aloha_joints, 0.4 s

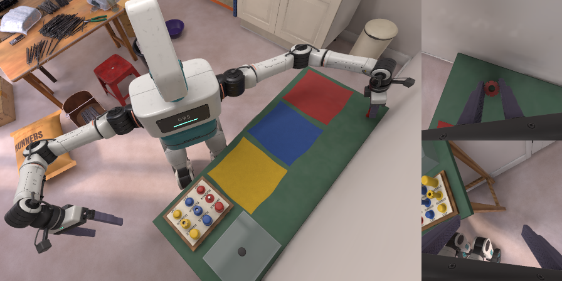R joints 110 85 -85 101 -67 96 -153, 410 -396 910, 19 35 -92, -6 -93 -37, 128. L joints 97 97 -83 63 -104 83 -161, 310 808 823, 20 28 -94, 81 -59 0, 29. Torso joints 181. Base. Camera 624 16 1702, -45 6 -89, 32 94 -10
[1.695, 1.698, -1.447, 1.101, -1.812, 1.455, -2.815, 0.23, 1.914, 1.487, -1.479, 1.760, -1.171, 1.679, -2.665, 1.00, 0.181, 0.000, 0.000, 0.000]

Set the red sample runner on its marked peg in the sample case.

[1.751, 1.656, -1.263, 1.128, -1.924, 1.671, -2.830, 0.18, 1.914, 1.487, -1.479, 1.760, -1.171, 1.679, -2.666, 1.00, 0.181, 0.000, 0.000, 0.000]
